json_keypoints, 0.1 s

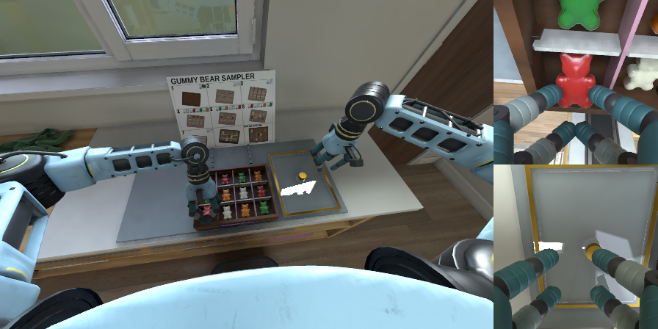R 395 -294 158, 0 0 -100, -1 100 0, 26, tips 19 -22 132, 19 21 131, -19 21 131, -19 -21 131. L 299 100 68, -49 2 -87, 5 -100 -5, 20, tips 18 18 131, 19 -19 131, -19 -7 131, -19 6 131. Base. Camera 124 -9 593, 56 -6 -83, -11 -99 0
{"right": {"points": [395.4, -294.2, 278.2, 395.6, -316.9, 158.1, 395.2, -270.4, 158.3], "thumb": [19.0, -21.6, 131.6], "index": [18.6, 21.0, 131.2], "middle": [-18.6, 20.9, 131.2], "ring": [-18.6, -21.2, 131.2]}, "left": {"points": [358.1, 98.2, 172.8, 300.0, 80.3, 67.4, 298.0, 120.4, 69.3], "thumb": [18.2, 17.9, 130.8], "index": [18.6, -18.5, 130.8], "middle": [-18.6, -6.7, 131.1], "ring": [-18.6, 6.4, 131.0]}, "base": [0.0, 0.0, 0.000]}

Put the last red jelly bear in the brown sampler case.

{"right": {"points": [395.2, -294.1, 278.2, 395.4, -316.9, 158.1, 394.9, -270.3, 158.3], "index": [18.6, 21.3, 131.2], "middle": [-18.6, 21.0, 131.2], "ring": [-18.6, -21.8, 131.2]}, "left": {"points": [357.9, 97.2, 160.5, 299.8, 81.4, 55.1, 298.1, 118.2, 57.0], "thumb": [18.2, 16.9, 130.8], "index": [18.6, -17.5, 130.8], "middle": [-18.6, -5.7, 131.1], "ring": [-18.6, 5.4, 131.0]}, "base": [0.0, 0.1, 0.000]}
